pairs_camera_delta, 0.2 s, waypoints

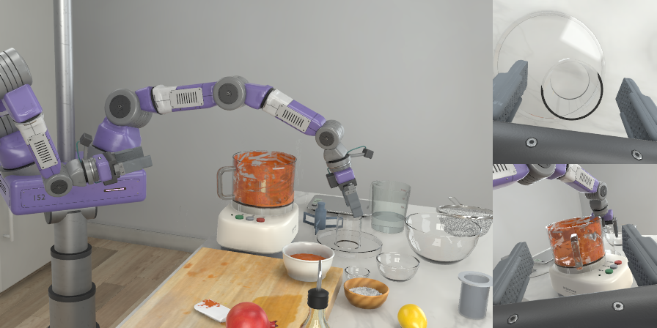R -272 -19 1733, 92 -26 30, 36 24 -90, 94. L 306 122 1886, 34 91 24, 4 25 -97, 94. Camera 696, 4 -97 -24

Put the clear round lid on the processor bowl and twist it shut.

R: position x=+0 y=+0 z=+0 | L: position x=-2 y=+30 z=+7 rotation rx=+0.0 ry=+0.0 rz=-0.1
